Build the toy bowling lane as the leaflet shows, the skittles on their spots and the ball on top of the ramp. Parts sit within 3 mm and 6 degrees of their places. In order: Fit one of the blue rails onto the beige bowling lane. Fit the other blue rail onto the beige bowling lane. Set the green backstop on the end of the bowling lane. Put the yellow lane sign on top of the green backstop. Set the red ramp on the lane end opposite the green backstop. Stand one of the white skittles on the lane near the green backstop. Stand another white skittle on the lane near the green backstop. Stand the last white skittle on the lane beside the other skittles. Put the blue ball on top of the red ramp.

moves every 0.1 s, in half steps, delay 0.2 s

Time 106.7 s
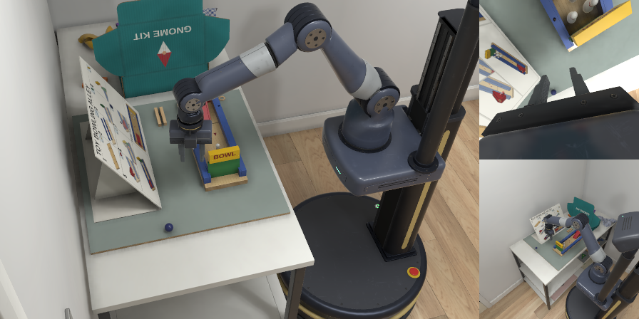C547 R473810540501600500600499502041e543718567

R467542420
R468548426
R469558432501502502500
R473562444
R484558463498500501500
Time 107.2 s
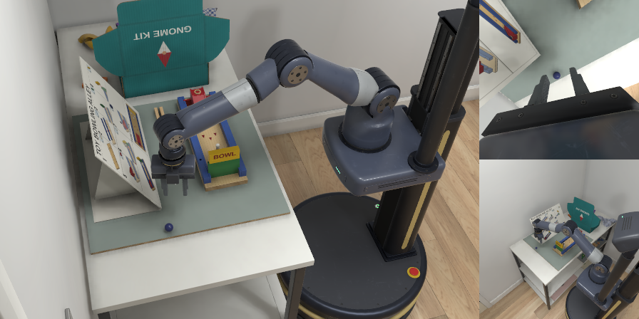C547 R462821515501600500600499502041e533737554

R491544484
R497522495
R500506500
hold
hold
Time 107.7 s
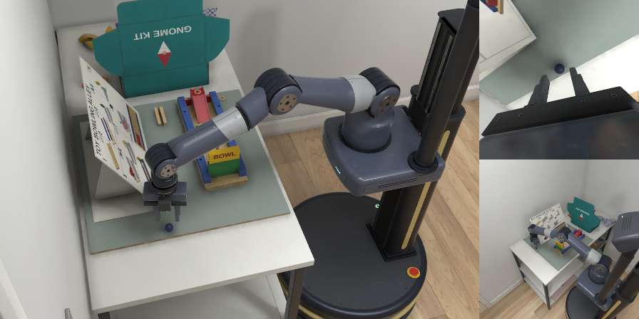C547 R458834506500600500600500501041e528751547

R503518501
R502536499
R502546499
R500540500
R501528502
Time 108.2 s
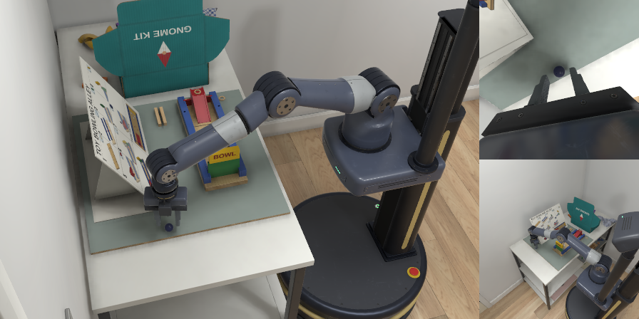C547 R458840506500600500600500501041e527753547

R501512502
hold
hold
R501498502500500500460
hold
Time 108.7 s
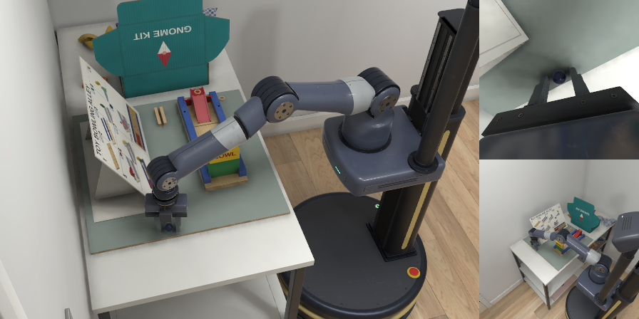C547 R458845506500600500600500501041e526757546

hold
hold
hold
hold
R502494503
R503478505
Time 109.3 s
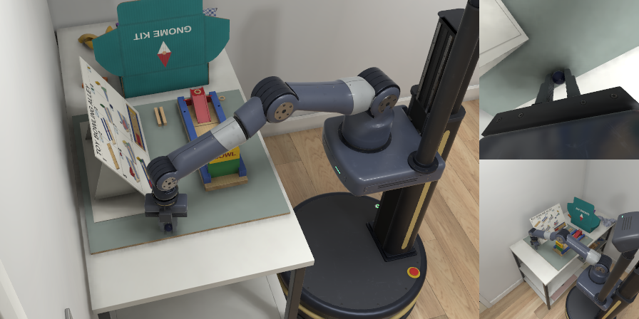C547 R458845506500600500600500501023e526757546

R502458512
R505440534
R508432560
R510436579
R513446589
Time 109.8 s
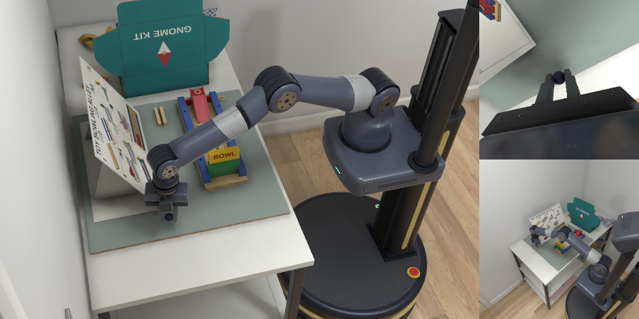C547 R458838509500600500600500501023e527750549

R512458596
R512466599
R511474602
R512476603
R510480604
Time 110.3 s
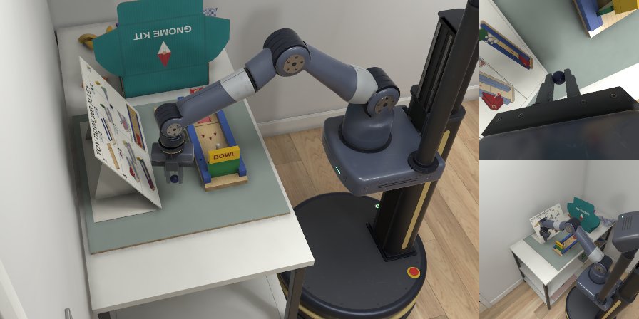C547 R461824535500600500600500501023e532732562

R512482603
R512484603
R512484603
R512482603
R511482602
